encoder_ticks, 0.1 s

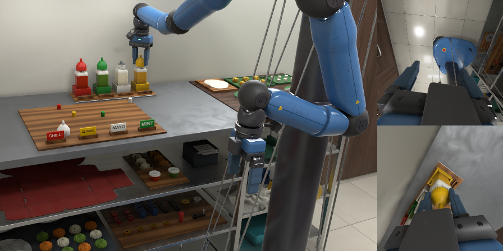R joints 81 51 42 0 -94 49, 178 -834 140, -1 0 -100, -77 63 0, 42. L joints 0 -33 145 0 -112 0, 222 216 114, 0 0 -100, 0 -100 0, 94. Torso joints 753. Base. Camera 779 1113 673, -37 -85 -38, -92 38 7
2968,2633,2530,2044,983,2600,42,2049,1672,3699,2048,773,2047,94,753,0,0,2048

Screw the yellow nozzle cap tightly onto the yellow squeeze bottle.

2970,2638,2519,2049,987,2900,39,2047,1673,3699,2047,773,2048,94,752,0,0,2048
